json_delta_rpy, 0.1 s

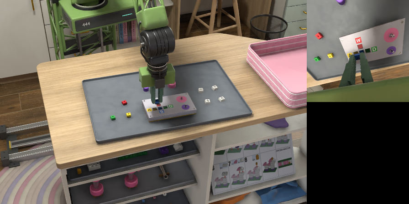R 868 -50 53, 0 -1 -100, 22 98 -1, 13. Base. Camera 1921 -580 1004, -70 34 -63, 44 90 0

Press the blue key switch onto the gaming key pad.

{"arm": {"position": {"x": 1.2, "y": 2.3, "z": -4.8}, "grip": 0.00}}
